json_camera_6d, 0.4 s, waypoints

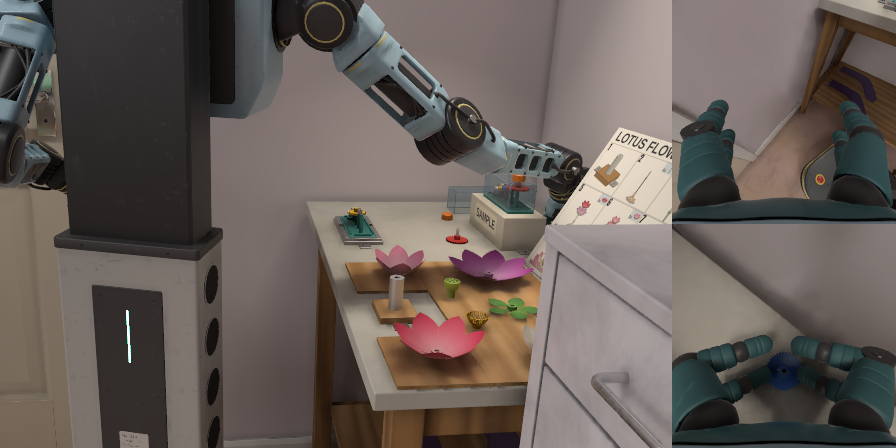R 512 24 1474, 38 64 67, 74 22 -63, 15, tips 19 -17 107, 19 14 105, -19 21 108, -19 -21 108. L -443 -29 1466, 55 40 73, 72 23 -66, 112, tips 19 66 131, 19 -66 131, -19 -66 131, -19 66 131. Base. Camera 1218, 4 -96 -29
{"right": {"position": [0.512, 0.024, 1.474], "rotation": [0.551, -0.737, 0.390, 0.742, 0.219, -0.633], "gripper": 0.015, "thumb": [0.019, -0.017, 0.107], "index": [0.019, 0.014, 0.105], "middle": [-0.019, 0.021, 0.108], "ring": [-0.019, -0.021, 0.108]}, "left": {"position": [-0.443, -0.029, 1.466], "rotation": [0.432, -0.887, 0.162, 0.716, 0.228, -0.660], "gripper": 0.112, "thumb": [0.019, 0.066, 0.131], "index": [0.019, -0.066, 0.131], "middle": [-0.019, -0.066, 0.131], "ring": [-0.019, 0.066, 0.131]}, "base": [0.000, 0.000, 0.000]}

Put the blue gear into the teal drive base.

{"right": {"position": [0.513, 0.011, 1.469], "rotation": [0.551, -0.738, 0.390, 0.742, 0.219, -0.633], "gripper": 0.014, "thumb": [0.019, -0.016, 0.106], "index": [0.019, 0.013, 0.104], "middle": [-0.019, 0.013, 0.104], "ring": [-0.019, -0.013, 0.104]}, "left": {"position": [-0.443, -0.029, 1.466], "rotation": [0.431, -0.887, 0.162, 0.716, 0.227, -0.660], "gripper": 0.112, "thumb": [0.019, 0.066, 0.131], "index": [0.019, -0.066, 0.131], "middle": [-0.019, -0.066, 0.131], "ring": [-0.019, 0.066, 0.131]}, "base": [0.000, 0.000, 0.000]}
